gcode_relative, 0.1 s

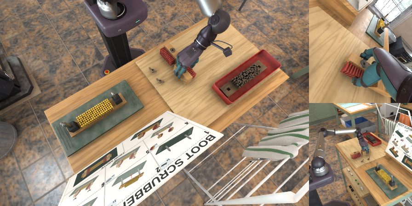R 569 91 44, 0 0 -100, 1 -100 0, 58, tips 15 10 124, 24 86 126, 6 81 126, -10 41 66, -21 39 59. Base. Camera 783 -242 660, -26 19 -95, 57 82 1

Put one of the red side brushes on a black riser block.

G91 G1 X0.0 Y0.0 Z0.0 A0.0 B0.0 C0.0 S57.8
M100 (index) 0.0 -1.6 0.0
M100 (middle) 0.0 2.9 0.0
